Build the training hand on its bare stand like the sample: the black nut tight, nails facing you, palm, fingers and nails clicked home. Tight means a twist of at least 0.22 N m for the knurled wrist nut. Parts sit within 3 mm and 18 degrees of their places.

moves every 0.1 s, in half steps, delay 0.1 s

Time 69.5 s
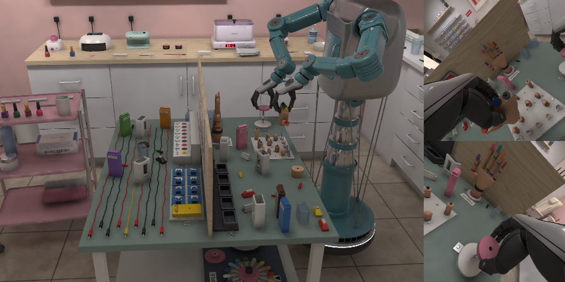C527 R564704748501600499400501496050t516512624i522576625m504576625e587626816 L577680682500600500600500503025t515475624i522436625m504435625e634613619

R500512500e500500497
R501512501
R500510500
R500510500
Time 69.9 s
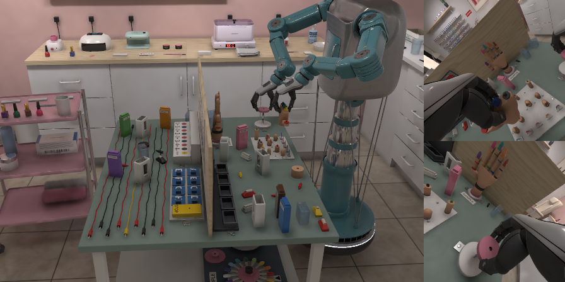C527 R564707748501600499400501496050t516512624i522576625m504576625e587626816 L577680682500600500600500503025t515475624i522436625m504435625e634613619

R500508500
hold
hold
hold
R500508500
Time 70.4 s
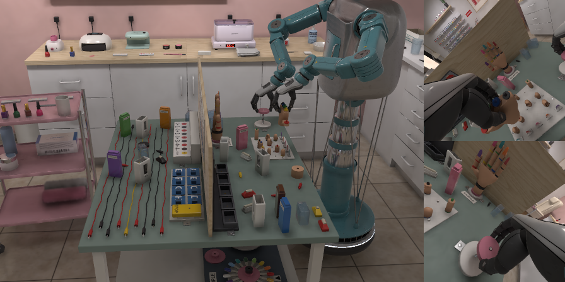C527 R564708748501600499400501496050t516512624i522576625m504576625e588627815 L577680682500600500600500503025t515475624i522436625m504435625e634613619

R500516500
R500524500
R500528500
R501534499
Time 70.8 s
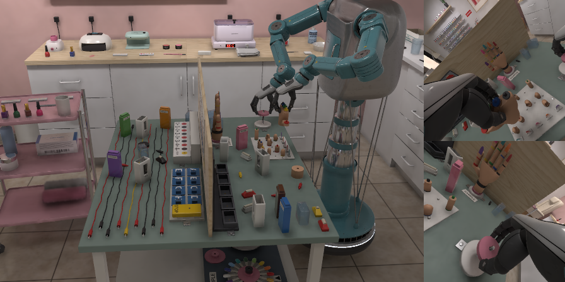C527 R564712748501600499400501496050t516512624i522576625m504576625e588629815 L577680682500600500600500503025t515475624i522436625m504435625e634613619

R500536500
R500536500497500500500e508516491
R500532500
R501526499
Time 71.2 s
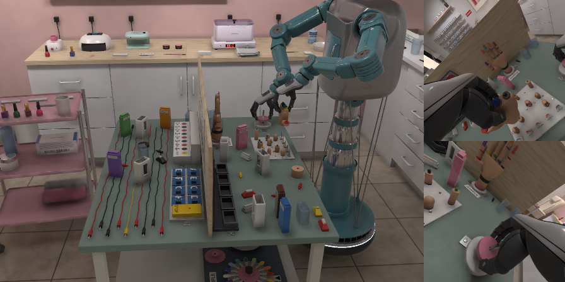C527 R564719747501600498400501496050t515512624i522576625m504576625e590633813 L577680682500600500600500503025t515475624i522436625m504435625e634613619

R501520499
R500514500 Lt503480494i499512496
R500512500
hold
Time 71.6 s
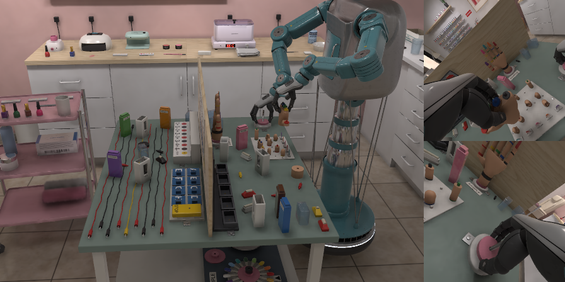C527 R564723747501600498400501496050t515512624i522576625m504576625e592635812 L577680682500600500600500503025t515475624i521436625m504435625e634613619

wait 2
Rt500504500i499497500m500499500
Rt500499500i500499500m500499500
Ri500501500m500501500
Rt500499500i501502500m500502500
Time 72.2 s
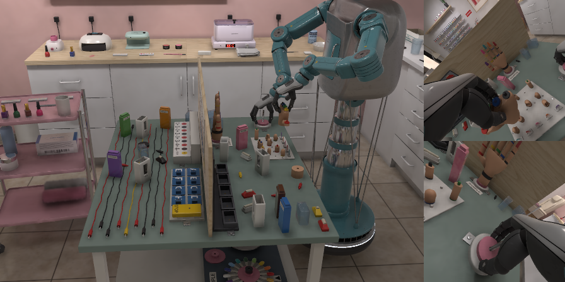C527 R564723747501600498400501496052t515510624i521577625m504576625e592636812 L577680682500600500600500503025t515475624i521436625m504435625e634613619

Rt500498500i500503500m500503500
Rt500497500i500503500m500504500
Rt500496500i500507500m500510500
R500500500t500499500m500510500
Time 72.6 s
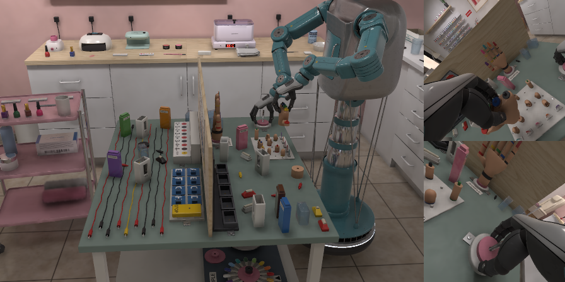C527 R564723747501600498400501496057t515508624i522580625m504580625e592636812 L577680682500600500600500503025t515475624i521436625m504435625e634613619

Ri500505500m500509500
Rt500501500m500502500
Rm500498500
hold
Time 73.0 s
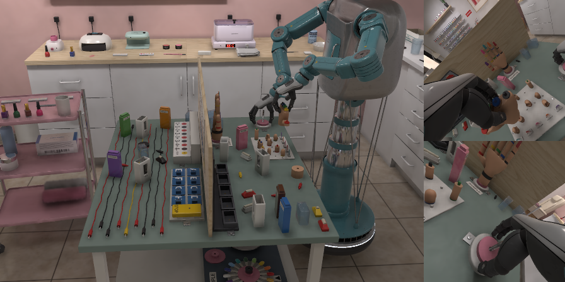C527 R564723747501600498400501496065t515507624i522586625m504588625e592636812 L577680682500600500600500503025t515475624i521436625m504435625e634613619

R500492500
R500476500
R499458504
R495444509500498500500e481464518
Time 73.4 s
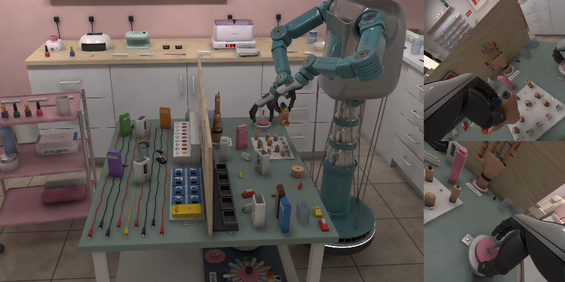C527 R564720747501600498400501496064t515507624i522586625m504586625e591635812 L577680682500600500600500503025t515475624i521436625m504435625e634613619

R492430515503498500500e477452525
R490420520503496500500e478444534
R487418523501494501500e481444537
R486424522503494503500 Lt501480494
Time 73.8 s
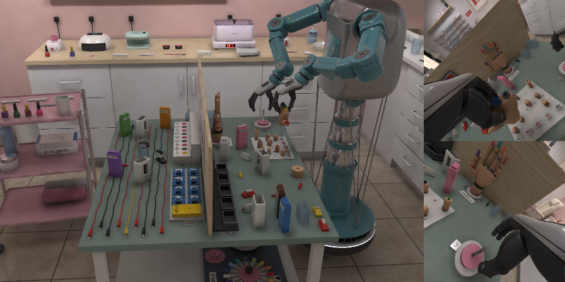C527 R563705751501600499400501494064t515507624i522586625m504586625e587626818 L577680682500600500600500503025t515475624i521436625m504435625e634613619

R488438519
R492454515503498500500
R495472509
R499488504
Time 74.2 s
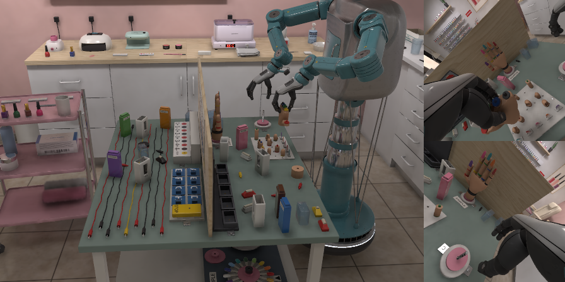C527 R561693755500600500400500491064t515507624i522586625m504586625e585617824 L577680682500600500600500503025t515475624i521436625m504435625e634613619

R499496501
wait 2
B500501501
B501504507
B504511518
